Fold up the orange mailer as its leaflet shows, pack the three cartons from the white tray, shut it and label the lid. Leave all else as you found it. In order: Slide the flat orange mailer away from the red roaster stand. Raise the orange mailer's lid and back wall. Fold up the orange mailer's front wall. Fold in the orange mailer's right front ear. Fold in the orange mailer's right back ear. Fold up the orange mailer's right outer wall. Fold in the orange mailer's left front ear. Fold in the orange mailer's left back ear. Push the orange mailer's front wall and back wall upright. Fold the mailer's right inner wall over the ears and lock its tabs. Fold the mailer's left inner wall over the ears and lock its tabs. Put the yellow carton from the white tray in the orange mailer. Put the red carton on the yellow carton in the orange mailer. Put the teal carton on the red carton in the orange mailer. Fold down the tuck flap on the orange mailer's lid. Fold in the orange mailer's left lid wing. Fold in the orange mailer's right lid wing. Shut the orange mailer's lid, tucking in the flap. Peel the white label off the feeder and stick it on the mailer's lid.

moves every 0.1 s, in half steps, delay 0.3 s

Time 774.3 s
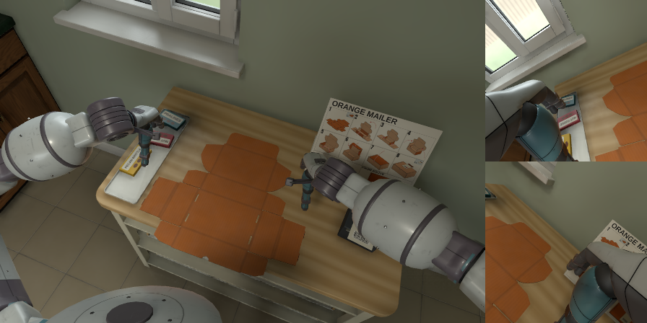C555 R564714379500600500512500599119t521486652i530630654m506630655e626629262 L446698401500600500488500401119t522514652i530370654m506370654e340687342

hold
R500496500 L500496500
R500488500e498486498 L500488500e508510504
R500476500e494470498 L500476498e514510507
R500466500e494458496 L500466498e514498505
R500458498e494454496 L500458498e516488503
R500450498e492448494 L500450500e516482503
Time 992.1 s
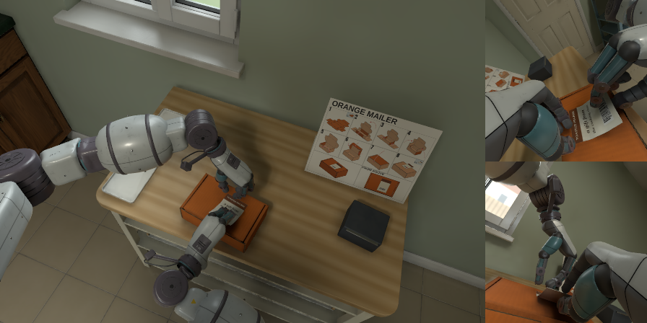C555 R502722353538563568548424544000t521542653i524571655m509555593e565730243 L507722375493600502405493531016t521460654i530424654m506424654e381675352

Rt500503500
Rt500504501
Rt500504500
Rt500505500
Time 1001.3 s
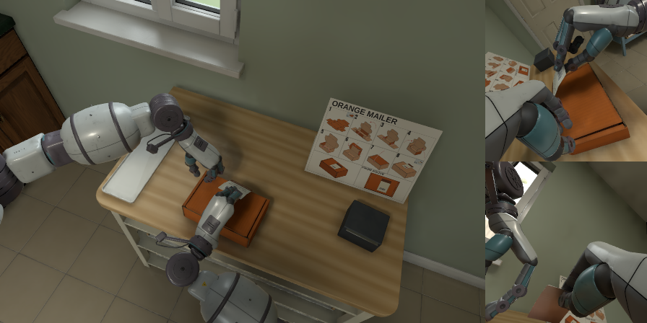C555 R508708365539549578541415533000t522548653i525563655m509556579e570723250 L484720388493600502404493527015t521460654i530425655m506424655e364672348

R493524486491498505500t504516495i503484494m500500499e500504489 L502500499
R493524486493500505500t504514495i502487495e495508491 L517500494
R493520487492500503500t504515495 L533498491
R495524487492500503500 L540502486e529498511
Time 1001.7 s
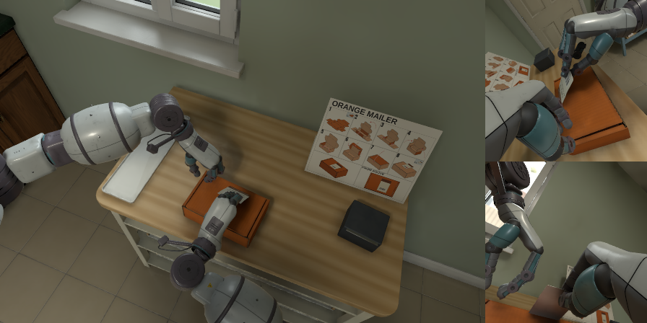C555 R508714364533559574543421543000t522548653i525563655m509556579e572722247 L484720387493600502404493527015t521460654i530425655m506424655e364672348

R496522489492500503500 L542500487
R494522489492500503500 L540500488
R495520491493500505500 L536500487
R496512495 L523498492
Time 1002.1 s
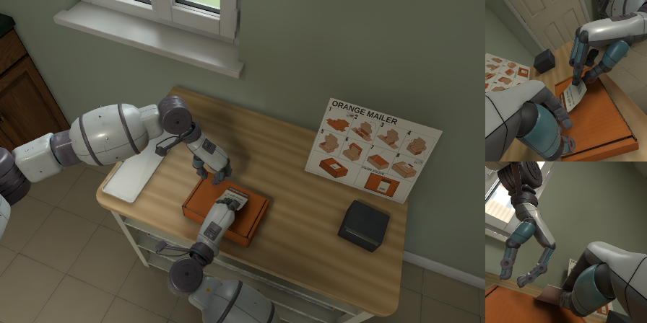C555 R506719361532563571545424547000t522548653i525563655m509556578e571724245 L491719385493600502404493527015t521460654i530425655m506424655e368672350

R499504498498500501500
hold
hold
L499500498498500501500
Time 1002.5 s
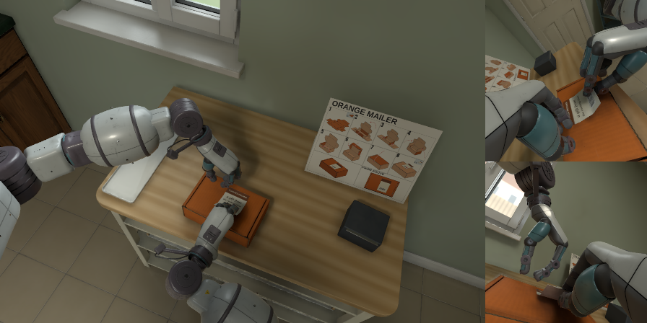C555 R505722359531566568547427550000t522548653i525563655m509556578e570726244 L498719383493600502404493527016t521460654i530425655m506424655e374673351

hold
R499500498
hold
R499500498
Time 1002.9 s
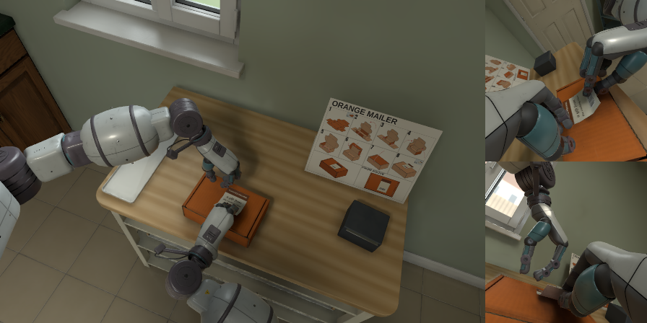C555 R505722359531567568546427550000t522548653i525563655m509556578e570725244 L497719383493600501404493527016t521460654i530425655m506424655e374673351

hold
hold
Rt502507498i501493498
Rt500499500i500499500
